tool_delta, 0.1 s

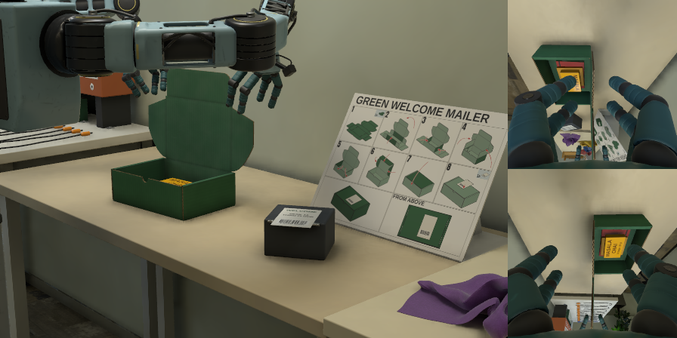R -7 272 1791, -25 94 23, -68 0 -74, 84, tips 19 -50 131, 19 50 131, -19 50 131, -19 -50 131. L -267 272 2027, 26 94 -23, 67 0 74, 39, tips 19 28 131, 19 -27 131, -19 -28 131, -19 28 131. Base. Camera 524, 0 23 97, 100 1 0

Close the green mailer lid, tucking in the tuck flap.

R500500500500500500499t500500500i500500500m500500500r500500500 L500500500500500500501t500500500i500500500m500500500r500500500 B500500500
